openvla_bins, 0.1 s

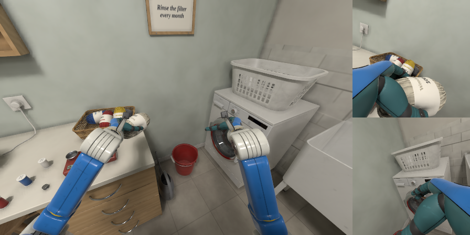R 180 29 543, -46 3 89, 84 -31 45, 96, tips 15 -12 123, 21 106 124, 4 106 125. L -184 32 541, 47 3 88, 84 31 -45, 58, tips 15 -7 124, 21 -79 125, 3 -79 126. Base. Head 0 34. Camera 1342, 0 -82 -57

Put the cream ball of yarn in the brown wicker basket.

128 128 128 128 128 128 255 128 128 128 128 128 128 128 128 128 128 128 128 128 128 128 114 128 128 128 128 128 128 128 128 128 140 136 139 128 128
